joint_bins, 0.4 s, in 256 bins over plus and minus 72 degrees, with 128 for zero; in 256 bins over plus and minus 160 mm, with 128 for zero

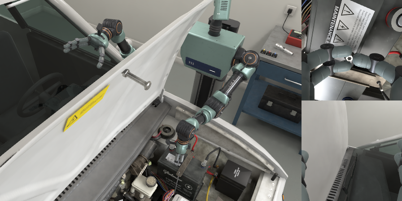R joints 79 10 72 21 -66 67, 796 -278 1475, 98 16 -7, 18 -95 26, 126, tips 0 -75 146, 12 74 147, -12 74 147. L joints 46 -12 65 -9 -111 23, 623 134 911, 0 0 -100, -95 -30 0, 1, tips 0 10 129, 12 -8 131, -12 -8 131. Torso joints 709. Camera 1393 377 2059, -63 -36 -69, -53 84 5

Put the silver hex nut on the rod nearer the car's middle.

128 128 128 128 128 128 255 128 128 128 128 128 128 128 128 128 130 128 131 128 125 186 0 128 128 128 128 128 128 128 128 128 128
